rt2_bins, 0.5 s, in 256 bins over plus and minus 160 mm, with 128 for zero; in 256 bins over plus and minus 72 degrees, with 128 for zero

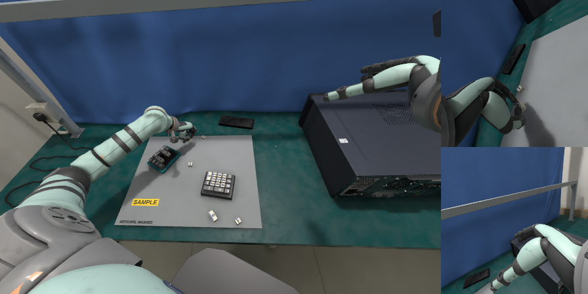R 450 -38 440, 44 70 -56, 86 -51 4, 81, tips 13 -10 103, 18 89 104, 3 90 105. L 513 397 60, 0 0 -100, -97 26 0, 5, tips 15 -25 91, 15 -49 92, 5 -37 55. Base. Camera 143 37 594, 55 31 -77, 43 -90 -6

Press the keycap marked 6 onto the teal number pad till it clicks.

0 128 128 128 128 128 128 0 128 128 128 128 128 128 128 128 128 56 179 135 128 128 143 255 128 128 128 128 128 128 128 128 128 128 128 128
